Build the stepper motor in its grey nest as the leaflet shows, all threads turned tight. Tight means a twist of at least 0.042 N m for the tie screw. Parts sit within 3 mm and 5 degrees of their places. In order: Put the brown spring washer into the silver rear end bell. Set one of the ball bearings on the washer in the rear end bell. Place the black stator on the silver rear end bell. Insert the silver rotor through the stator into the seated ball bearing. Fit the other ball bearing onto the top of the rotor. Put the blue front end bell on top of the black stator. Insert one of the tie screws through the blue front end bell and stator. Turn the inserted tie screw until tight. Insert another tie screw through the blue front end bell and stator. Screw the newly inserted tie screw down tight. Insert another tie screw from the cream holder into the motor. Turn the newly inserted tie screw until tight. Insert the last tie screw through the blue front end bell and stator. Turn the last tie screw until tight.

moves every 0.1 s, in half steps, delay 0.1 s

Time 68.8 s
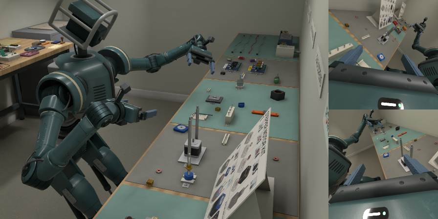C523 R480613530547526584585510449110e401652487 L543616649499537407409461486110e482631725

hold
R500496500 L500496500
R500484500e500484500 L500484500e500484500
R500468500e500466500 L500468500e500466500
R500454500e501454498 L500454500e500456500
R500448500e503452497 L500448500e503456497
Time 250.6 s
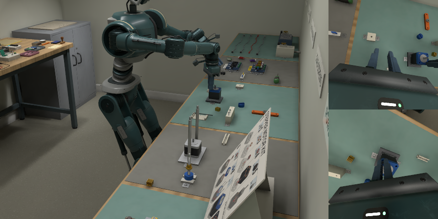C523 R560657693500600499484501599005e511588639 L580639744561574472458501409026e537619831

R500498500500614500500
R500498500500614500500
R500498500500614500500
R500498500500614500500
R500498500500616500500
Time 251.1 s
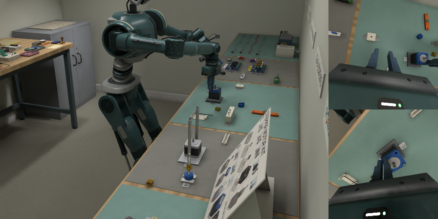C523 R560657693500600500577500564005e511588639 L580639744561574472458501409026e537618831

R500498500498616499500
R500498500498614499500
R500498500501614498500e501494498
R500498500501614498500
R500498500500614500500
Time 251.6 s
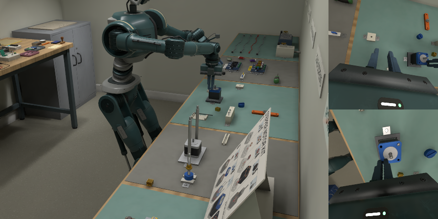C523 R560657693500600500594500466005e511588639 L580639744561574472458500409026e537618831

R500498500500614500500
R500498500498614499500
R500498500498614499500
R500498500500614500500e502492505
R500498500500616500500
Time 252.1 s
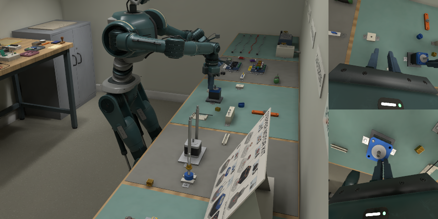C523 R560657693500600499518499402005e511588639 L580639744561574472458500409026e537618831

R500498500500616500500
R500498500500614500500
R500498500500614500500
R500498500500614500500
R500498500498614499500
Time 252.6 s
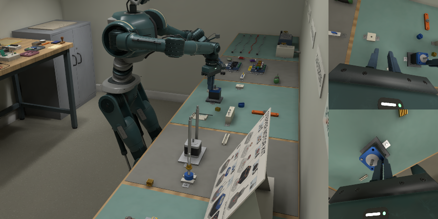C523 R560657693500600500424500435005e511587639 L580639744561574472458501409026e537618831

R500498500498614499500
R500498500500614500500
R500498500500606500500
R500498500500568500500
R500498500500528500510
